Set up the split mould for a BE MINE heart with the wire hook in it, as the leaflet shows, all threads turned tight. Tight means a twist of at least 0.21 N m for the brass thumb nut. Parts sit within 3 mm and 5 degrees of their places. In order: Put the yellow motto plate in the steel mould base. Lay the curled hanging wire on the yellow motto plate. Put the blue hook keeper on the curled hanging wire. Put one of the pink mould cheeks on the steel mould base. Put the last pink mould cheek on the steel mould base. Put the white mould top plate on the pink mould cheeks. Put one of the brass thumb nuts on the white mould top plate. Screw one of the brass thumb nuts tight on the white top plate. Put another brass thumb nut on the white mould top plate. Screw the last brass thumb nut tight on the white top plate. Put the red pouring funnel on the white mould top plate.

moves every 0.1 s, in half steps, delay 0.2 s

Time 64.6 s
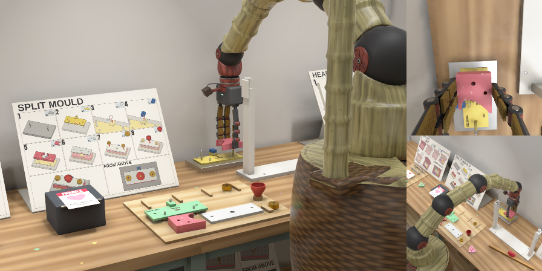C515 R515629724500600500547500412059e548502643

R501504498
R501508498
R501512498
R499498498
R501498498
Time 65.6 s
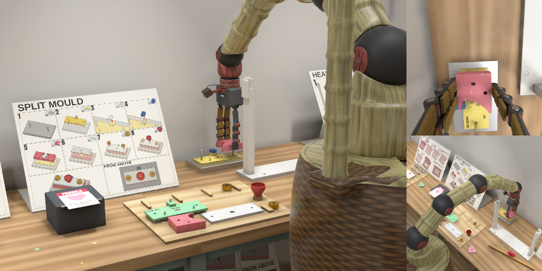C515 R515629724500600500547500412059e548502643

R501494498502500499500
hold
hold
hold
hold
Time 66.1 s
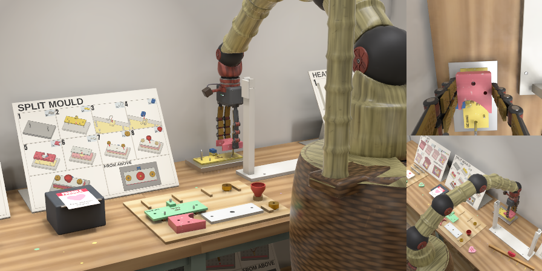C515 R515629724500600500547500412059e548501642

hold
hold
R503496497
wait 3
R501496498500498500500
hold
R501498498
R501500498
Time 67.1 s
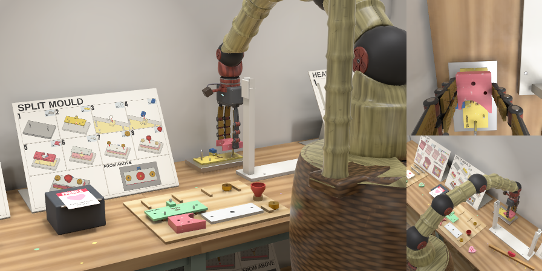C515 R515629724500600500548500412059e548501642

R501502498
R503504497
R503508497
R503514497
R502496499500500500500
hold
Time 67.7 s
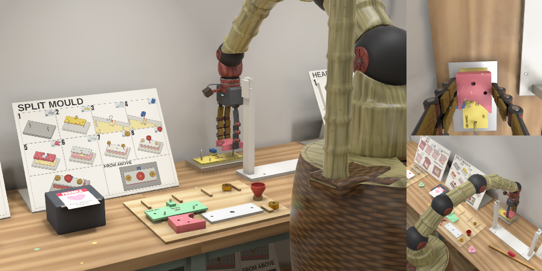C515 R515629724500600501548501412059e548501642

hold
hold
hold
hold
R503496497499502498500
